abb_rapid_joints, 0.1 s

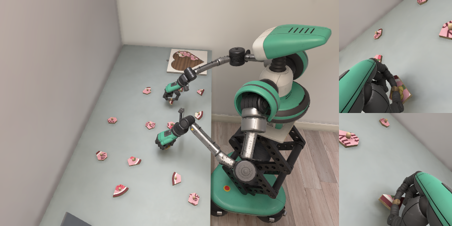R joints 84 1 -86 72 50 -60 45, 551 176 860, 0 1 -100, 84 54 1, 1, tips 17 34 106, 18 57 108, 7 44 68, -10 40 60, -21 40 55. L joints -27 44 39 132 31 -83 46, 364 476 861, 0 0 -100, -76 -65 0, 1, tips 17 -34 106, 18 -57 108, 6 -44 69, -10 -40 61, -21 -39 55. Torso joints 224. Base. Camera -165 1138 1942, 43 -57 -70, -80 -61 0
T_ROB_R: MoveAbsJ [84.0,0.8,-86.2,71.9,50.0,-60.1,45.1], vmax, fine, tool0;
T_ROB_R: g_MoveTo 1.2;
T_ROB_R: Set_thumb [17.5,34.2,105.8];
T_ROB_R: Set_index [18.5,57.2,107.6];
T_ROB_R: Set_middle [6.7,43.5,68.3];
T_ROB_R: Set_ring [-9.8,40.2,60.5];
T_ROB_R: Set_little [-21.5,39.8,54.9];
T_ROB_L: MoveAbsJ [-26.9,43.9,38.8,131.8,31.4,-82.5,45.5], vmax, fine, tool0;
T_ROB_L: g_MoveTo 1.2;
T_ROB_L: Set_thumb [17.4,-34.2,105.9];
T_ROB_L: Set_index [18.4,-57.2,107.8];
T_ROB_L: Set_middle [6.0,-43.5,68.6];
T_ROB_L: Set_ring [-9.9,-40.0,60.8];
T_ROB_L: Set_little [-21.4,-39.4,55.1];
Set_torso [223.9];
Set_base [0.0,0.0,0.0];

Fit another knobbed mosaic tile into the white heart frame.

T_ROB_R: MoveAbsJ [85.5,0.5,-85.5,65.7,52.5,-58.9,42.6], vmax, fine, tool0;
T_ROB_R: g_MoveTo 0.0;
T_ROB_R: Set_thumb [18.3,36.0,104.7];
T_ROB_R: Set_index [18.5,54.3,106.3];
T_ROB_R: Set_middle [6.6,43.5,66.2];
T_ROB_R: Set_ring [-9.8,41.2,59.3];
T_ROB_R: Set_little [-21.2,40.5,54.4];
T_ROB_L: MoveAbsJ [-32.0,42.1,46.3,131.7,44.3,-74.8,25.9], vmax, fine, tool0;
T_ROB_L: g_MoveTo 0.0;
T_ROB_L: Set_thumb [17.4,-37.0,104.7];
T_ROB_L: Set_index [19.4,-53.2,106.8];
T_ROB_L: Set_middle [6.0,-44.5,66.6];
T_ROB_L: Set_ring [-10.0,-41.1,59.7];
T_ROB_L: Set_little [-21.2,-40.4,53.9];
